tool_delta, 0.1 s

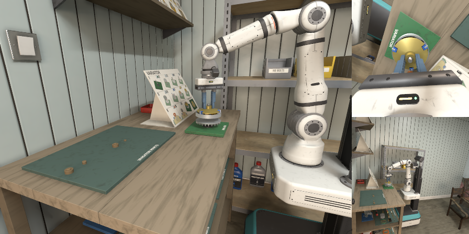R 139 169 803, 0 100 0, -98 0 -19, 27. Base. Camera 1117, -1 26 97, 100 2 0

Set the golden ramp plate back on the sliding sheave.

R501500502500500500491 B500500500
